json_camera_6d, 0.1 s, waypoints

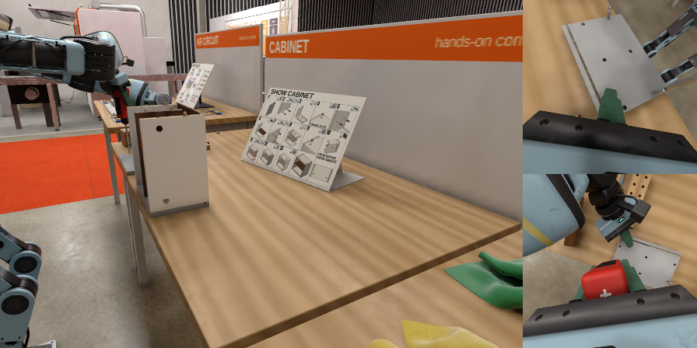R -504 -252 1242, 17 78 60, 86 18 -48, 42. L -423 -95 1309, -7 92 -39, -99 -3 12, 0. Base. Camera 1139, 1 -94 -33
{"right": {"position": [-0.504, -0.252, 1.242], "rotation": [0.480, -0.597, 0.643, 0.860, 0.175, -0.479], "gripper": 0.042}, "left": {"position": [-0.423, -0.095, 1.309], "rotation": [-0.095, -0.394, -0.914, -0.993, -0.030, 0.116], "gripper": 0.000}, "base": [0.000, 0.000, 0.000]}

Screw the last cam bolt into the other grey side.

{"right": {"position": [-0.502, -0.235, 1.249], "rotation": [0.487, -0.584, 0.649, 0.857, 0.177, -0.484], "gripper": 0.032}, "left": {"position": [-0.423, -0.086, 1.313], "rotation": [-0.084, -0.381, -0.921, -0.994, -0.038, 0.107], "gripper": 0.000}, "base": [0.000, 0.000, 0.000]}
